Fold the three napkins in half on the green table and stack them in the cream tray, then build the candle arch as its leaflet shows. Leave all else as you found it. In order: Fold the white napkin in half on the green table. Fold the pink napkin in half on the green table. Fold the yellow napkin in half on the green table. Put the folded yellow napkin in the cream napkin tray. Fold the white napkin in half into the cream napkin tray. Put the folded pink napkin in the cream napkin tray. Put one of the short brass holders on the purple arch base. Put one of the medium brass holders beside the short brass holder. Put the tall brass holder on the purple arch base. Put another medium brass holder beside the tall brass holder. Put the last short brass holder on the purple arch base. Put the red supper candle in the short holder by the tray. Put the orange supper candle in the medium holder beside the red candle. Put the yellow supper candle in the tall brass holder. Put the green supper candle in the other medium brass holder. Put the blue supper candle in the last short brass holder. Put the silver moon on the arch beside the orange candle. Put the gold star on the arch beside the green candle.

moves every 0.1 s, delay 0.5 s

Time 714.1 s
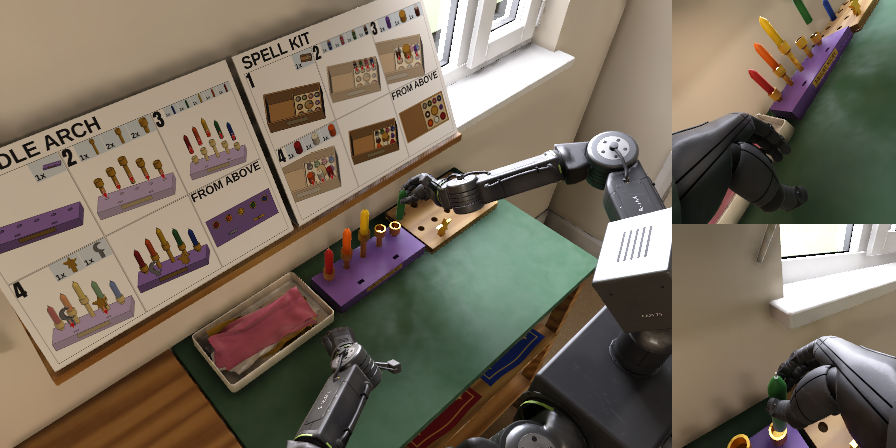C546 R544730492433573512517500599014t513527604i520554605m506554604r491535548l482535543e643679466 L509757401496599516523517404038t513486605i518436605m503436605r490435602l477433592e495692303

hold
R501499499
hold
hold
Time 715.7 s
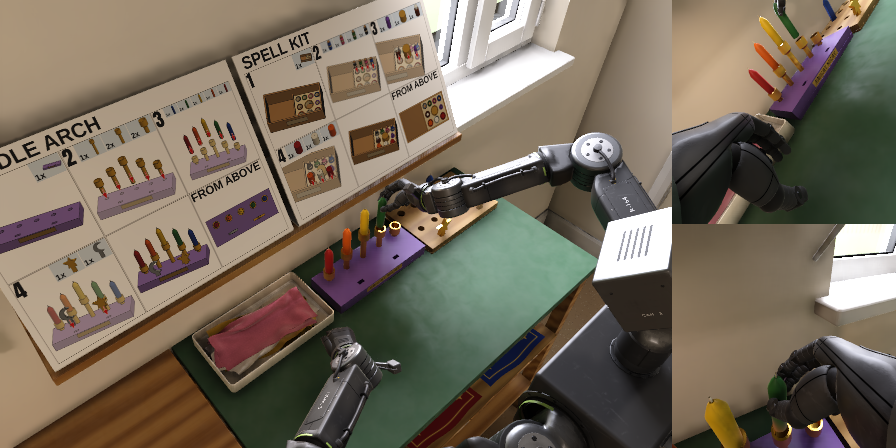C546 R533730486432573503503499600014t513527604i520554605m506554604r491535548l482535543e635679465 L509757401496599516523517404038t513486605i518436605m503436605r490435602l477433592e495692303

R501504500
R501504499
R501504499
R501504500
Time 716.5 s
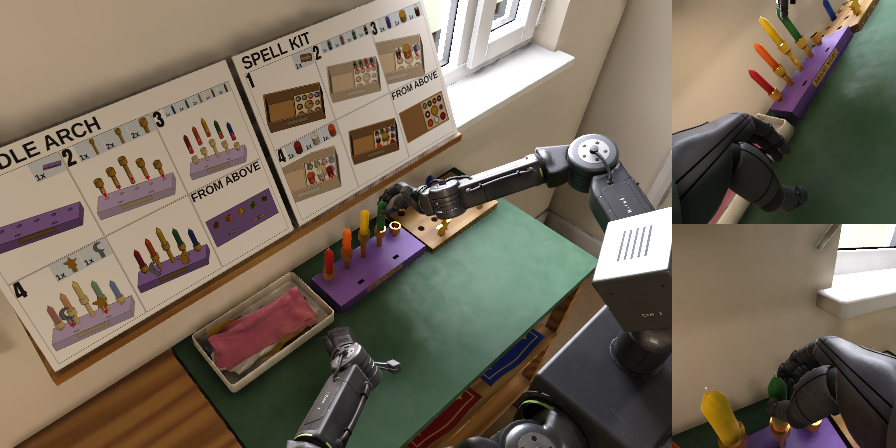C546 R532733486434575502503500600014t513527604i520554605m506554604r491535548l482535543e634680465 L509757401496599516523517404038t513486605i518436605m503436605r490435602l477433592e495692303

R501504499
R501504500
R501504500
R501504500
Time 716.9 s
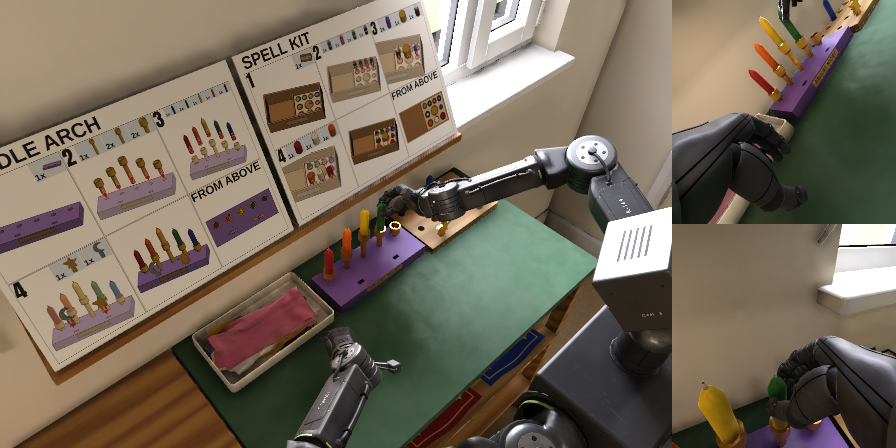C546 R532734486434575502503500600014t513527604i520554605m506554604r491535548l482535543e634681465 L509757401496599516523517404038t513486605i518436605m503436605r490435602l477433592e495692303

R501504499
R501504499
R501499500
R501499500i500494499m499494498r500501499
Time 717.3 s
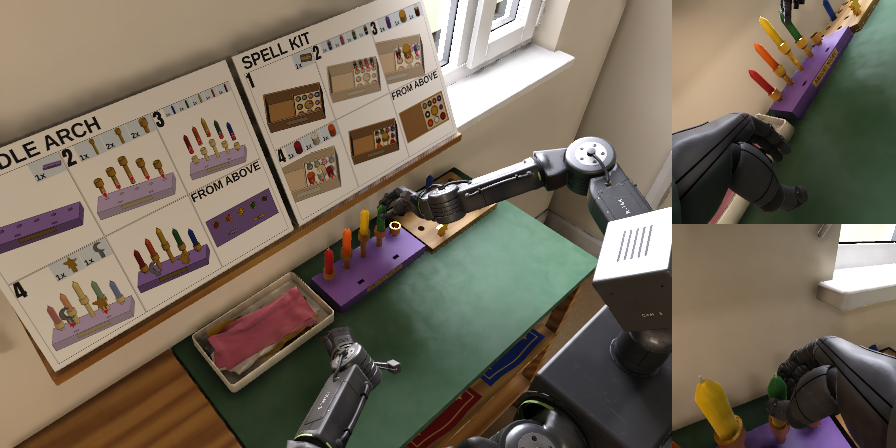C546 R533736486434575502503500600014t513527604i520554605m506554604r491535548l482535543e633682465 L509757401496599516523517404038t513486605i518436605m503436605r490435602l477433592e495692303

hold
hold
hold
hold
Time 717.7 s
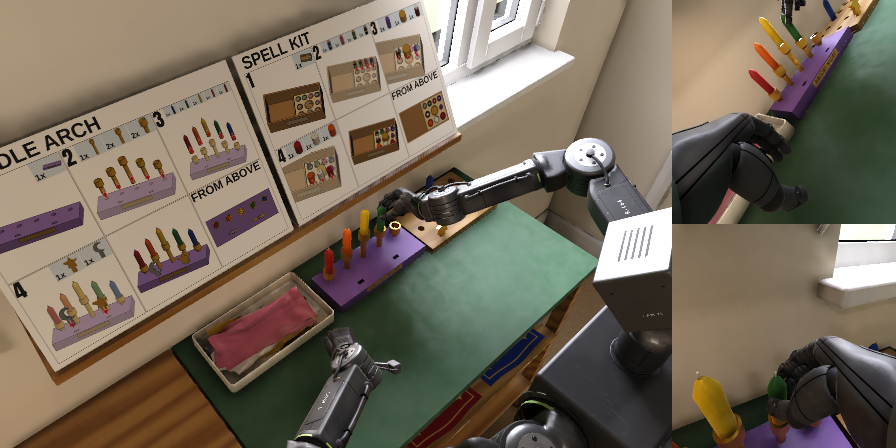C546 R533737486434575502503500600014t513527604i520554605m506554604r491535548l482535543e633683465 L509756401496599516523517404038t513486605i518436605m503436605r490435602l477433592e495692303

Rt501509498i499496499m500496499
Rt500503499i500499499m500499499
Rt500499500i500501500m500501500
Rt500499500i500501500m500501500
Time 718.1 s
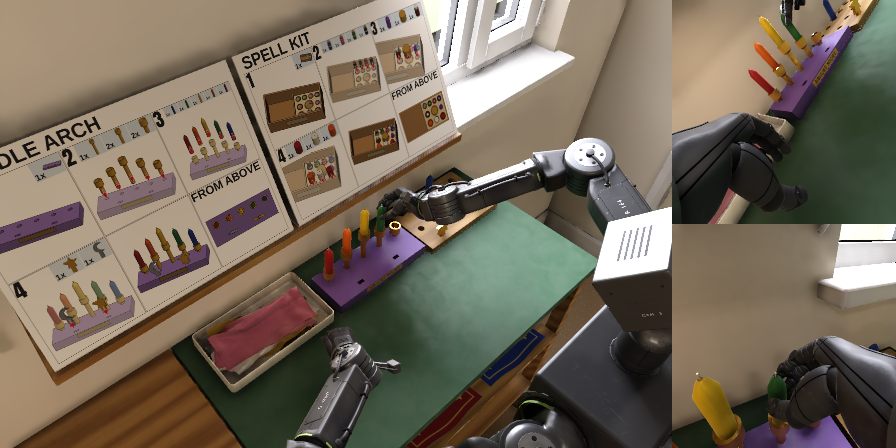C546 R533737486434575502503500600014t513527604i521554605m505553604r491536547l482535543e633683465 L509757401496599516523517404038t513486605i518436605m503436605r490435602l477433592e495692303

hold
Ri500501500m500501500
Rt500497500i500503500m500504500
Rt500496500i500503500
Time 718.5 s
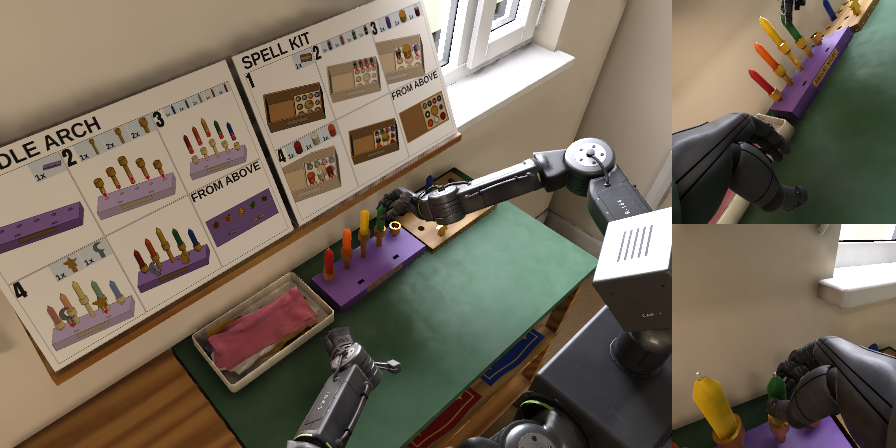C546 R533737486434575502503500600016t513526604i521555605m505554604r491536547l482535543e633683465 L509757401496599516523517404038t513486605i518436605m503436605r490435602l477433592e495692303

Ri500503500m500502500r500499501l500500501
Rt500497500m500501500r500500503l500499503
Rt500496500i499502500m500502500r500499503
Ri499502500m500503500r500497504l501498503
Rt500497501m500503501r500498503l501499503
Rr500499503l501499503
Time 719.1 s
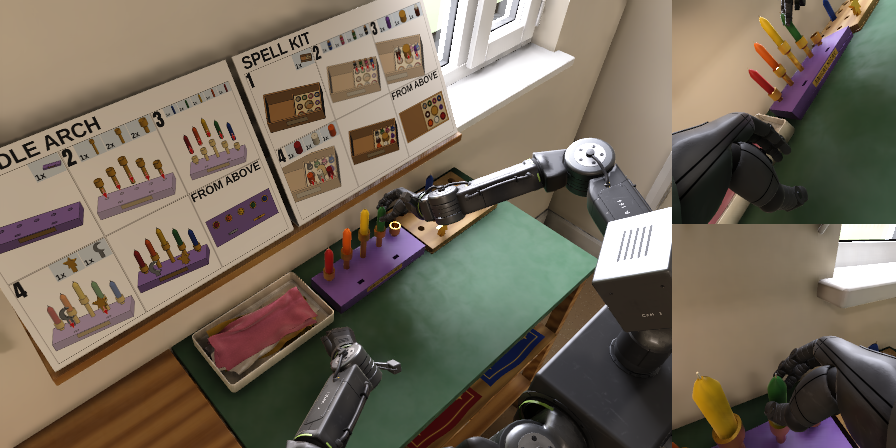C546 R533737486434575502503500600023t513522604i521558605m505558605r491536547l482535543e633683465 L509757401496599516523517404038t513486605i518436605m503436605r490435602l477433592e495692303

Rt500498500i500501500
R502498499t500499500r500500502
R503497499l500500501
hold
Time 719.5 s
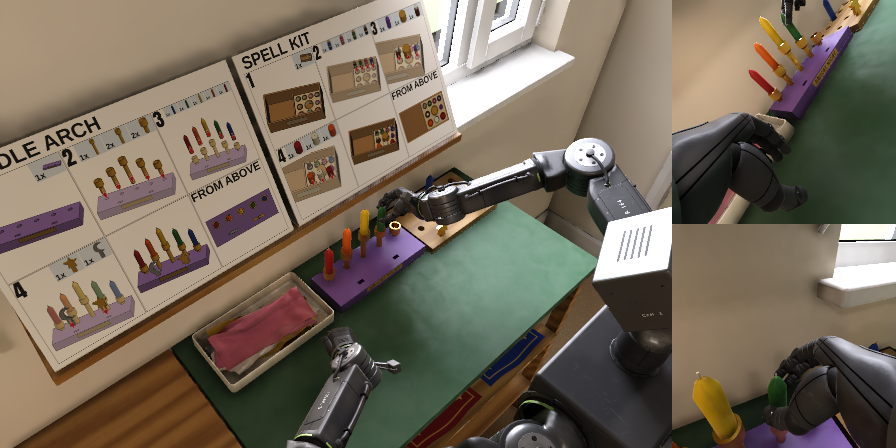C546 R533737486434575502503500600029t513519604i520561605m505561605r491533552l482533547e633683465 L509757401496599516523517404038t513486605i518436605m503436605r490435602l477433592e495692303

Rr500501501
hold
hold
R505495500
R509490500
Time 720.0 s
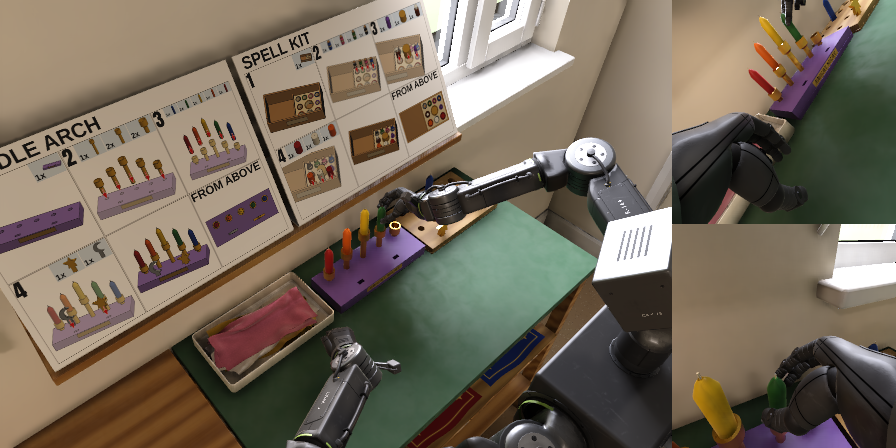C546 R533736486434575502503500600033t513516605i520562605m505562606r491533555l482532549e634683465 L509757401496599516523517404038t513486605i518436605m503436605r490435602l477433592e495692303

R512486500
R513486499
R512487499
R512488500
R515493506
R519498511t500501500e519500502
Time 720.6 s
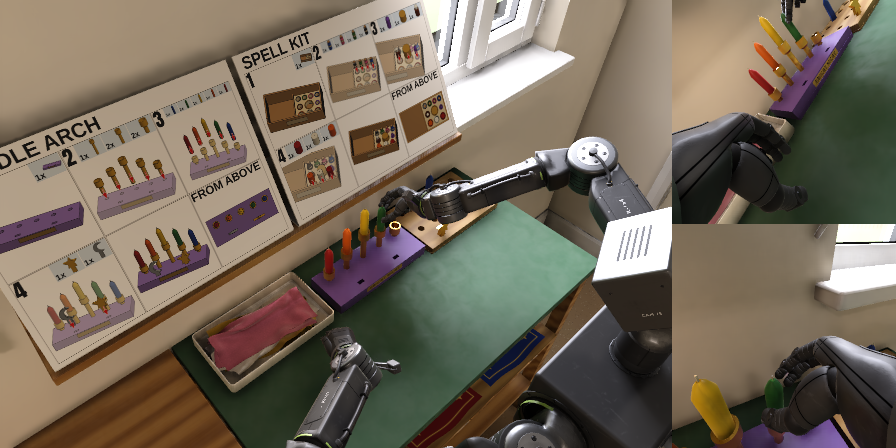C546 R534735486434575502503500600033t513516605i520562605m505562606r492534555l482533550e636682465 L509757401496599516523517404038t513486605i518436605m503436605r490435602l477433592e495692303

R523503515500500501500e521502502
R524505517t500501500m500499500e522504502
R526506518i500499500e524503501
R527506520
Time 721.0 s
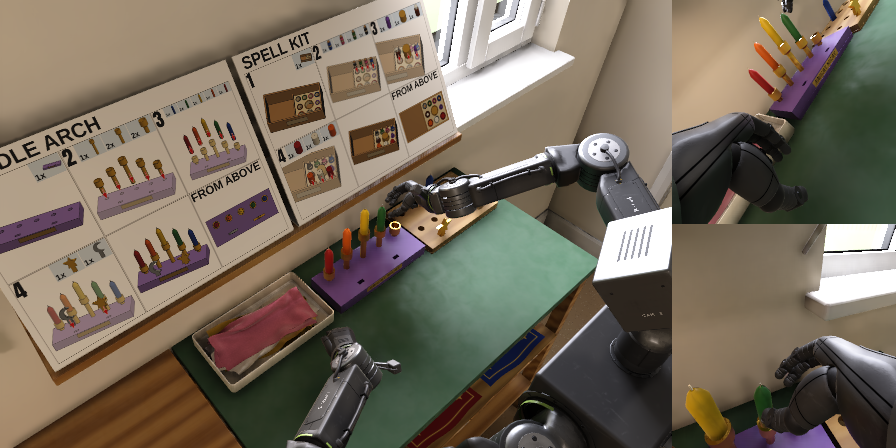C546 R538730486434575502503500600033t513516605i520562605m505562606r492534555l482533550e641680466 L509757401496599516523517404038t513486605i518436605m503436605r490435602l477433592e495692303

R528505522
R528506524
R528507527500500501500
R528508529
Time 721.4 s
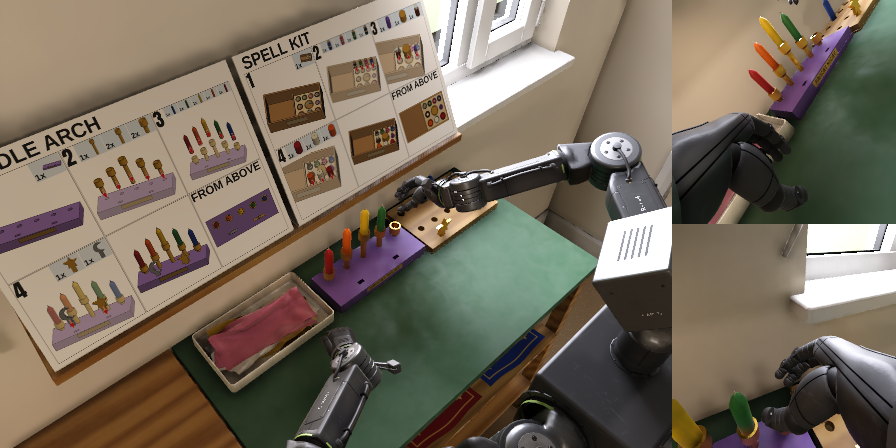C546 R544731490433575502503500600032t513517605i520562605m505562606r492534555l482533550e646681466 L509757401496599516523517404038t513486605i518436605m503436605r490435602l477433592e495692303

R528508530e519504498
R528508530500501500500
R527507530
R527507530
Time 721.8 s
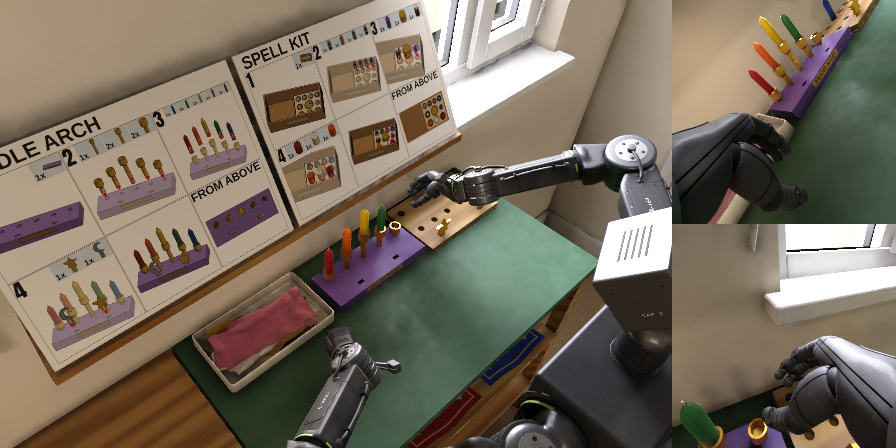C546 R554734499433574502502500600031t513517605i520561605m505561606r492534555l482533550e657683466 L509757401496599516523517404038t513486605i518436605m503436605r490435602l477433592e495692303

R525508530
R524509530
R519510529e501503500
R516510528501501500500t500501500m500499500e497503501
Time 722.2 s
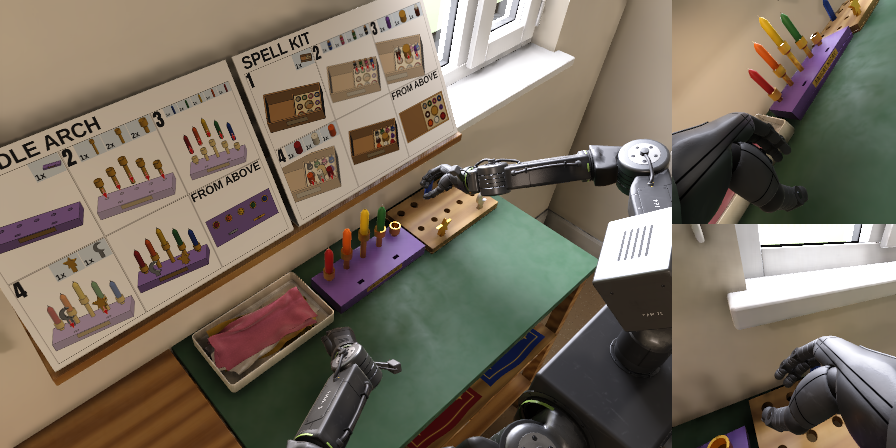C546 R563736509433574502503500600031t513517605i520561605m505561606r492534555l482533550e663685465 L509757401496599516523517404038t513486605i518436605m503436605r490435602l477433592e495692303

R512511527i500499500e494507502
R509512526e491510503
R507512526e489511503
R506511524e487508503
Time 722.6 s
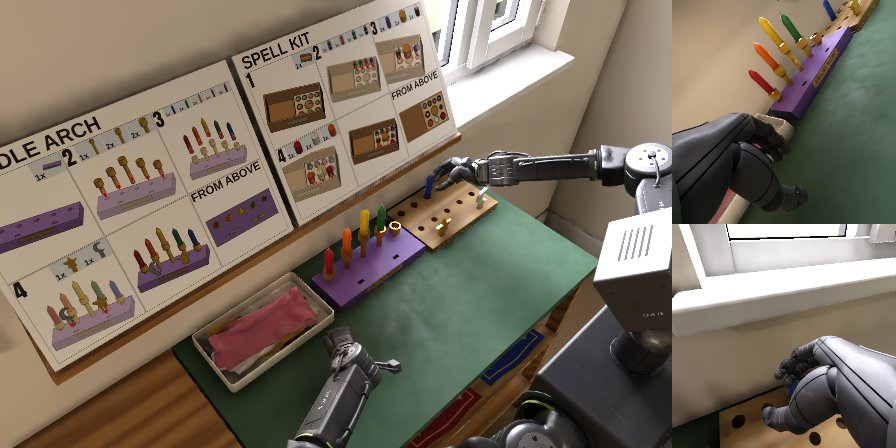C546 R571739518433574502503500600031t513517605i520561605m505561606r492534555l482533550e666686465 L509757401496599516523517404038t513486605i518436605m503436605r490435602l477433592e495692303

R505507517e488504503
R503503508
hold
hold
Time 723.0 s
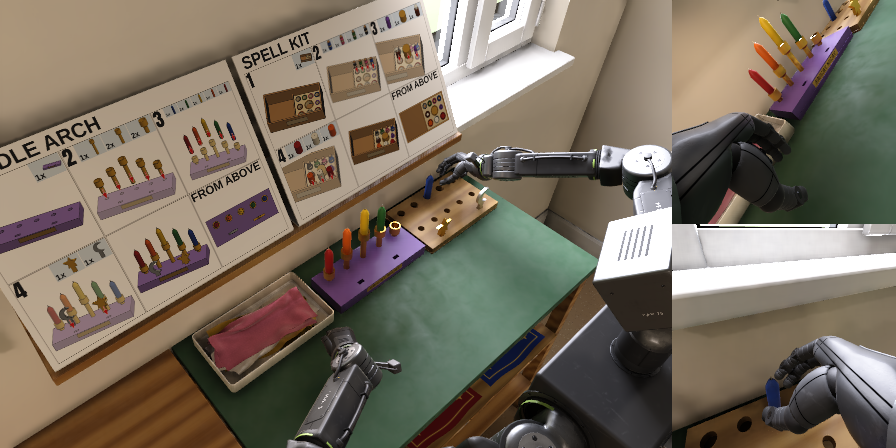C546 R575743528433574502504500600029t513518605i520560605m505560605r492534555l482533550e665688465 L509757401496599516523517404038t513486605i518436605m503436605r490435602l477433592e495692303

hold
hold
hold
R500500498
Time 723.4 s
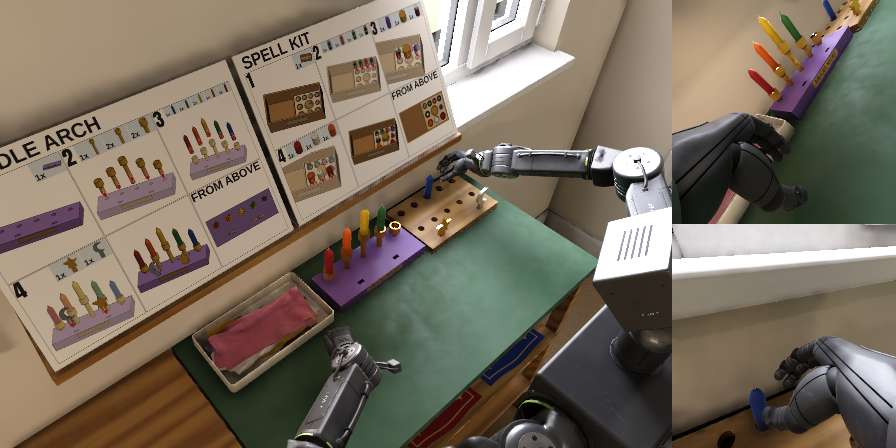C546 R577746534433574502504500600029t513518605i520560605m505560605r492534555l482533550e662690466 L509757401496599516523517404038t513486605i518436605m503436605r490435602l477433592e495692303

hold
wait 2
R498502499
R496504499
R494506499
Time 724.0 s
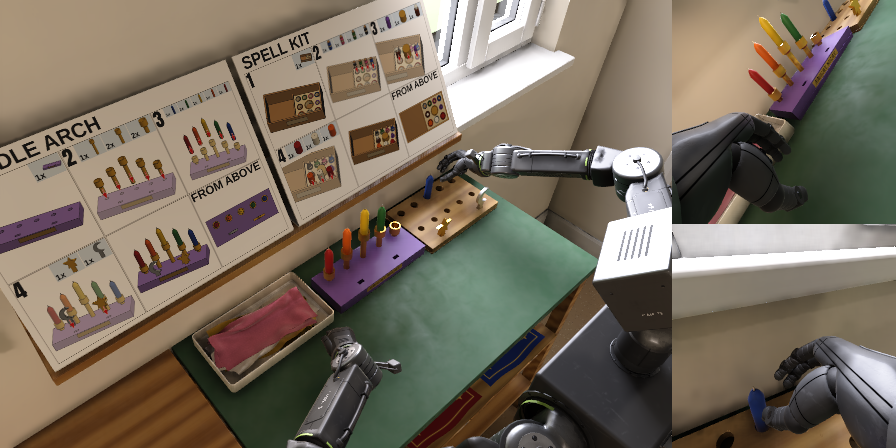C546 R577746534433574503504500600029t513518605i520560605m505560605r492534555l482533550e662690466 L509757401496599516523517404038t513486605i518436605m503436605r490435602l477433592e495692303

R494506499
R493507499499500500500
R493507499
R494507499
R494506499
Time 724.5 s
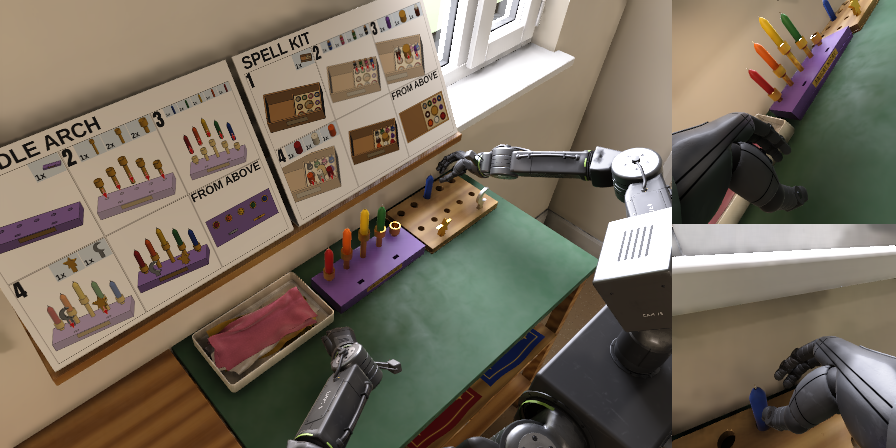C546 R576747534433574503504500600029t513518605i520560605m505560605r492534555l482533550e661691466 L509757401496599516523517404038t513486605i518436605m503436605r490435602l477433592e495692303

R494506499
R494507499t500501500m500499500
R494507499
R494506499
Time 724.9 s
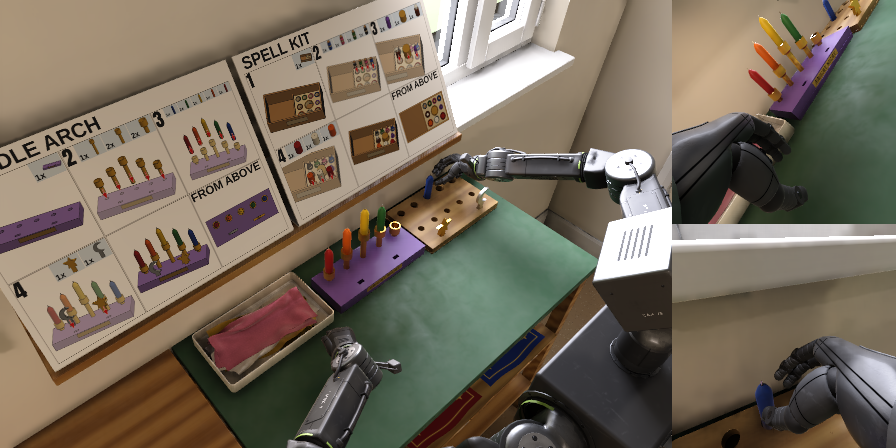C546 R573750534433574502504501600029t513518605i520560605m505560605r492534555l482533550e659692467 L509757401496599516523517404038t513486605i518436605m503436605r490435602l477433592e495692303

R496504499
R498502499
hold
hold
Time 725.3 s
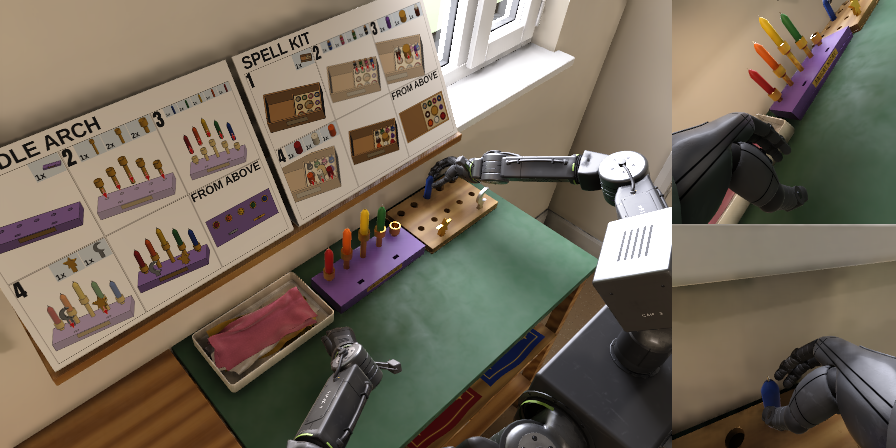C546 R571752534433574502504501600029t513518605i520560605m505560605r492534555l482533550e656693467 L509757401496599516523517404038t513486605i518436605m503436605r490435602l477433592e495692303

hold
Rt500502500m500499500
Rt500507499i500497500m500496499r500500499l500500499
Rt500504500i500495500m500497500r500499500l500500501
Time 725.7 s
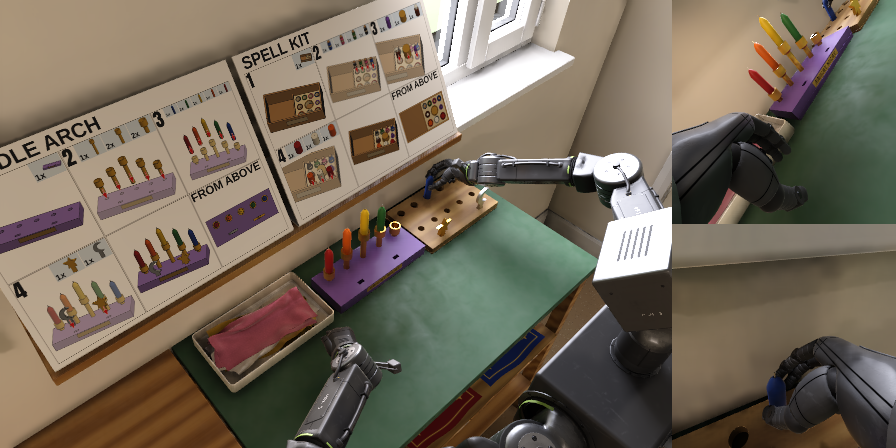C546 R570754534433574502504501600028t513519605i520560605m505559605r492534555l482533550e654695467 L509757401496599516523517404038t513486605i518436605m503436605r490435602l477433592e495692303

Rt500504499i500498499m500498499l501500500
Rt500499500i500499500m500499500r500500501
Rt500503500i500499500m500498500r500501500
Rt500507498i499496499m500496499r500500498l500500498
Rt500501500i500497500m500498500r500500499l499500500
Rt500502500i500499500
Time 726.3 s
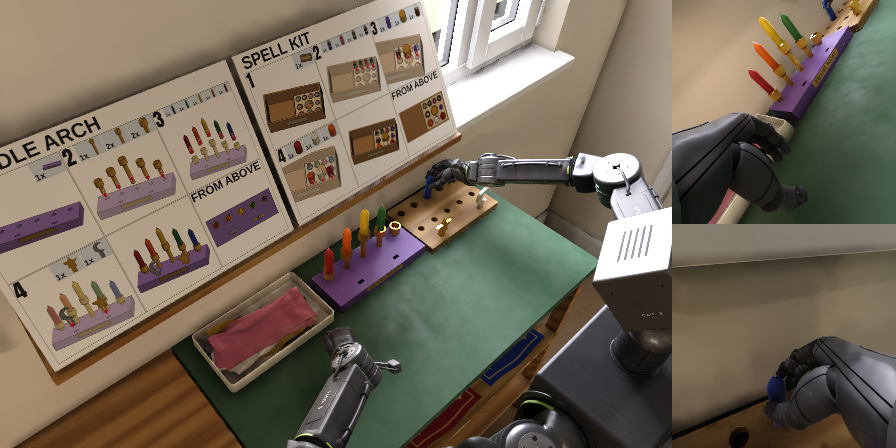C546 R570754534433574502504501600020t513524604i520557605m505556605r492534555l482532550e654695467 L509757401496599516523517404038t513486605i518436605m503436605r490435602l477433592e495692303

Rt501508498i500497499m500496498r500501499l500501499
Rt501514496i499495499m500494498r500500497
Rm500494498l501501498
Ri499494498m500493498r500500498l501501498
Ri499493498r500500498
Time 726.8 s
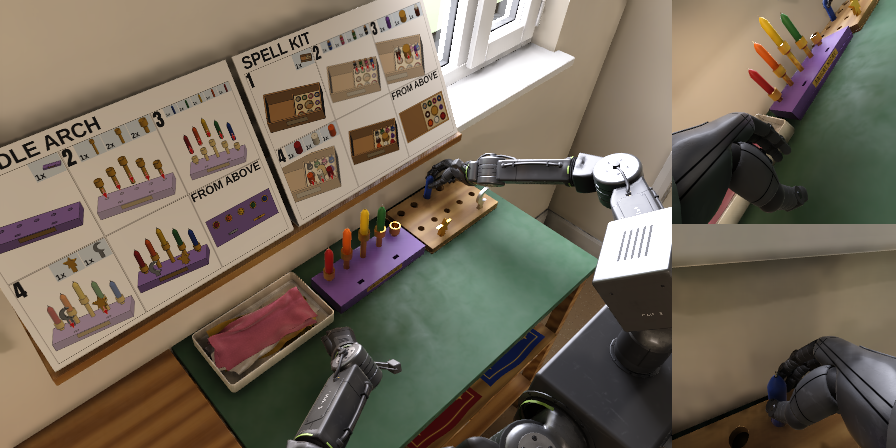C546 R570754534433574502504501600017t513525604i520555605m505554605r492534554l482533549e654695467 L509757401496599516523517404038t513486605i518436605m503436605r490435602l477433592e495692303

Rt501512496r500500498l500500498
Rr500500498l500500498
hold
Rr500501498l500500498
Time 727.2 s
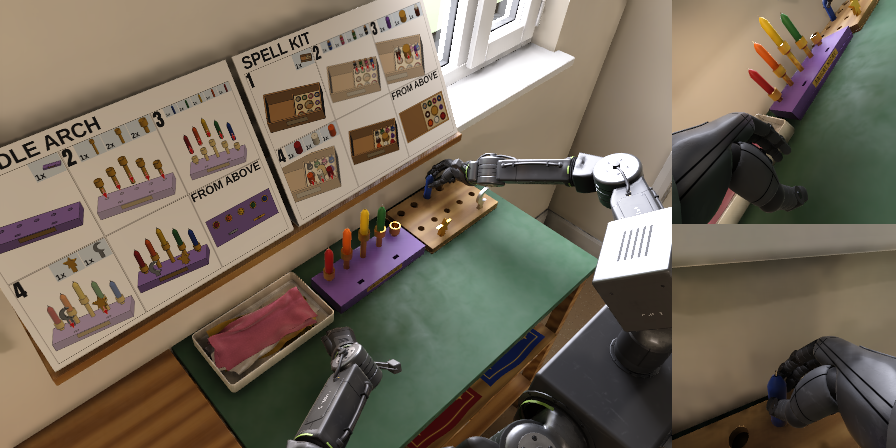C546 R570754534433574502504501600014t513527604i520555605m505554605r492534552l482534547e654695467 L509757401496599516523517404038t513486605i518436605m503436605r490435602l477433592e495692303

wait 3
Rr500501499l500501499
hold
hold
R501495499
R501492499
R501489499
R501488498
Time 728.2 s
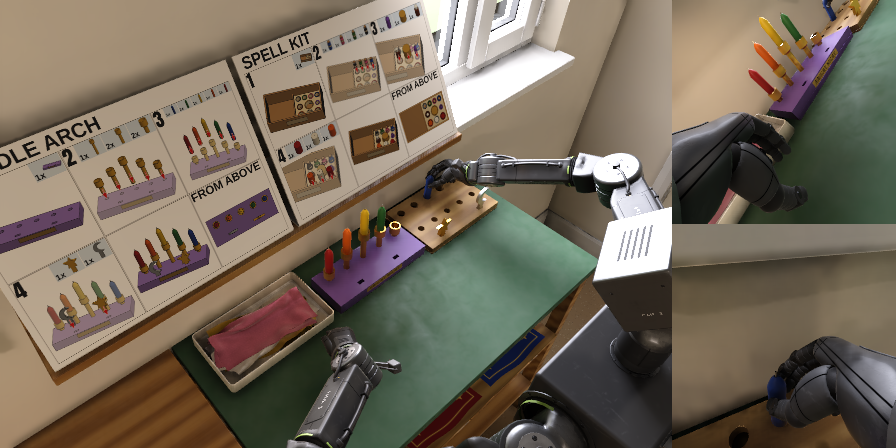C546 R570754534433574502504501600014t513527604i520554605m505553605r492536547l482535543e654695467 L509757401496599516523517404038t513486605i518436605m503436605r490435602l477433592e495692303

R500488498
R500487497
R500487491
R500487483
R500486477501499500500e513492498
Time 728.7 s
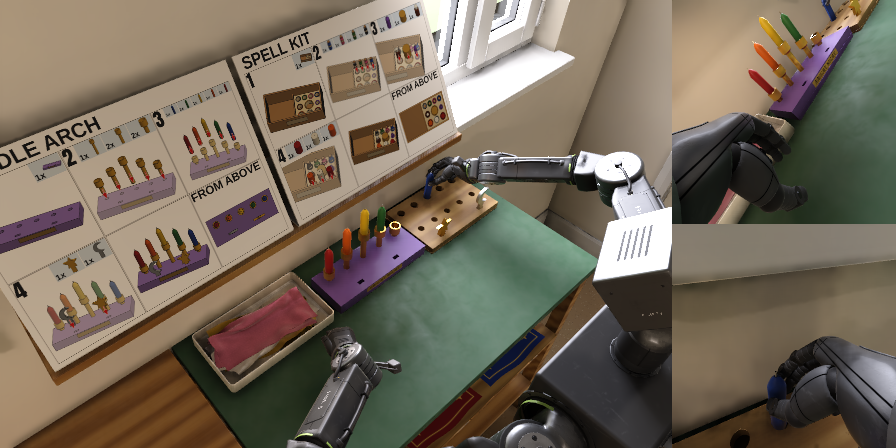C546 R570752534433574502504501600014t513527604i520554605m505553605r492536547l482535543e655694467 L509757401496599516523517404038t513486605i518436605m503436605r490435602l477433592e495692303

R498485474
R495486472500498499500
R491487471500497499500
R485488470
